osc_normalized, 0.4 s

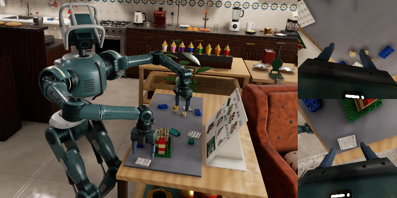R 521 -136 64, 0 0 -100, 97 24 0, 78. L 476 362 109, -1 0 -100, -92 39 1, 78. Base. Camera 1107 -1067 811, -48 79 -39, 85 53 3

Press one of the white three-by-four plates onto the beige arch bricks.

[0.000, 0.000, 0.000, 0.000, 0.000, 0.000, -0.42, -0.116, 0.573, -0.086, 0.002, -0.006, -0.339, -0.42, 0.000, 0.000, 0.000]
